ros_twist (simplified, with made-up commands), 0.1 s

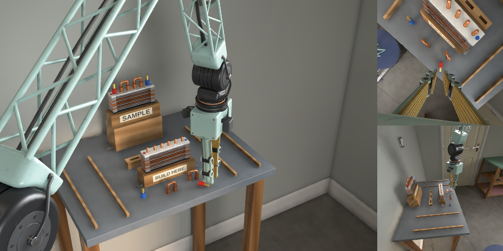R 427 -630 858, 0 0 -100, 58 -81 0, 22. Base. Camera -597 18 1795, 74 -41 -53, -49 -87 -1

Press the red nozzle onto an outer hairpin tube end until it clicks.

twist: {linear: {x: 0.003, y: -0.003, z: -0.070}, angular: {x: 0.02, y: -0.01, z: -0.06}}
gripper: {position: 0.022}
cmd_vel: {linear: {x: 0.000, y: 0.000}, angular: {z: 0.00}}
